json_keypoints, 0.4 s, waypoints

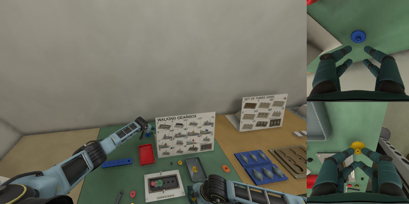R 248 -170 59, -6 18 -98, -95 -32 0, 15, tips 18 -16 131, 19 16 132, -19 6 130, -19 -6 130. L 602 151 55, 41 -9 -91, 20 98 -1, 27, tips 18 21 131, 19 -21 131, -19 -22 131, -19 22 131. Base. Camera 136 15 780, 74 15 -66, 20 -98 0
{"right": {"points": [255.2, -191.3, 177.1, 264.8, -164.2, 59.2, 231.4, -175.4, 59.2], "thumb": [18.4, -15.6, 131.3], "index": [18.6, 15.8, 131.8], "middle": [-18.6, 5.6, 129.9], "ring": [-18.6, -6.0, 129.9]}, "left": {"points": [552.5, 162.0, 163.6, 606.9, 174.3, 54.8, 597.7, 128.4, 55.1], "thumb": [18.4, 21.5, 131.0], "index": [18.6, -21.5, 131.4], "middle": [-18.6, -21.6, 131.0], "ring": [-18.6, 21.6, 130.9]}, "base": [0.0, 0.0, 0.000]}

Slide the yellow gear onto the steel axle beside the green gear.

{"right": {"points": [269.9, -101.3, 217.2, 272.2, -75.7, 99.5, 252.6, -82.2, 99.5], "thumb": [18.4, -6.7, 128.3], "index": [18.6, 3.9, 126.8], "middle": [-18.6, -0.4, 126.9], "ring": [-18.6, 0.1, 126.9]}, "left": {"points": [552.4, 162.4, 163.3, 606.7, 174.7, 54.4, 597.5, 128.9, 54.7], "index": [18.6, -21.5, 131.3]}, "base": [-0.2, -0.5, 0.000]}
